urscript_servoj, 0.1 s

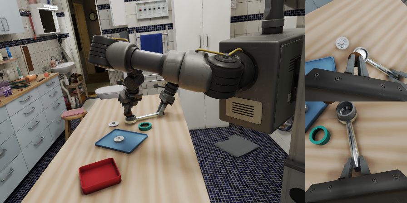R joints 72 10 -73 76 -65 -17 -103, 611 39 18, 22 48 -85, 91 -41 0, 21. L joints 106 29 -120 100 -52 -19 -26, 655 215 86, 53 -4 -85, -7 -100 0, 11. Torso joints 718. Base. Camera -274 780 506, 74 -58 -34, -65 -76 -10
servoj([1.2481, 0.1801, -1.2685, 1.3276, -1.1385, -0.2991, -1.7917]) # right
rq_move(205) # right
servoj([1.8489, 0.5030, -2.0883, 1.7389, -0.9152, -0.3311, -0.4517]) # left
rq_move(231) # left
set_torso([0.718])
set_base([0.000, 0.000, 0.0000])

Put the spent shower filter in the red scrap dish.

servoj([1.2483, 0.1792, -1.2693, 1.3260, -1.1386, -0.2993, -1.7916]) # right
rq_move(219) # right
servoj([1.8907, 0.6086, -2.1186, 1.8937, -0.9585, -0.3921, -0.3556]) # left
rq_move(236) # left
set_base([0.000, 0.000, 0.0004])
